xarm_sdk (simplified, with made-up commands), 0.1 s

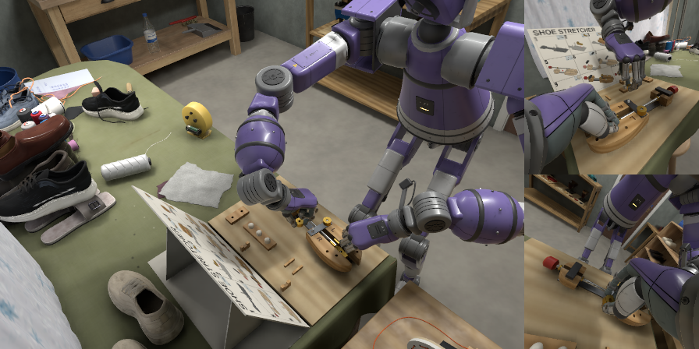R 503 -86 822, -3 2 -100, -94 34 4, 12, tips 15 30 125, 23 57 125, 5 57 126, -10 43 56. L 458 34 802, -11 -48 -87, -88 45 -14, 0, tips 15 -41 124, 22 -51 126, 4 -49 125, -11 -46 119. Base. Camera 1008 325 1595, -50 -53 -68, -67 74 -8
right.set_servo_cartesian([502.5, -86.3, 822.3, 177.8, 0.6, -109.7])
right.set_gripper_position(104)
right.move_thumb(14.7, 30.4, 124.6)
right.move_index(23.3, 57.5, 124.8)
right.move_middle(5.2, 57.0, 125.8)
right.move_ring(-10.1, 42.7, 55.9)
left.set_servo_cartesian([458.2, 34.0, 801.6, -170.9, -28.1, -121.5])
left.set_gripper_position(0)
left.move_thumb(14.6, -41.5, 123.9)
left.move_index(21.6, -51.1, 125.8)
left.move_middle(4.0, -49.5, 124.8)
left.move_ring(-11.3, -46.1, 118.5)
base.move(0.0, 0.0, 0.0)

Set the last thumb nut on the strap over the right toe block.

right.set_servo_cartesian([493.2, -65.3, 820.6, 177.7, 0.5, -89.7])
right.set_gripper_position(0)
right.move_thumb(14.6, 53.5, 116.6)
right.move_index(21.8, 46.7, 120.4)
right.move_middle(5.0, 45.5, 120.5)
right.move_ring(-10.1, 42.7, 55.8)
left.set_servo_cartesian([456.1, 34.9, 793.9, -171.7, -28.7, -121.1])
left.move_thumb(14.7, -44.6, 123.0)
left.move_index(20.7, -47.4, 124.5)
left.move_middle(3.9, -49.8, 124.4)
left.move_ring(-12.2, -51.6, 121.7)
